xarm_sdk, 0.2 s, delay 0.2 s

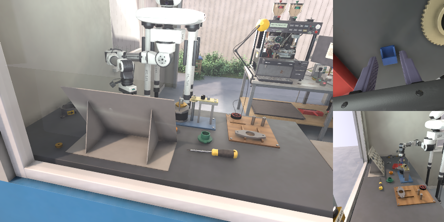R 553 -135 33, 0 0 -100, -54 -84 0, 38. Base. Camera 1575 303 517, -89 -18 -43, -22 97 4
arm.set_servo_cartesian([552.6, -135.2, 33.2, -179.7, 0.0, -32.4])
arm.set_gripper_position(295)
base.move(0.0, 0.0, 0.0)

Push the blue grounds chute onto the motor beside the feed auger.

arm.set_servo_cartesian([552.0, -135.5, 20.9, -179.7, 0.0, -32.4])
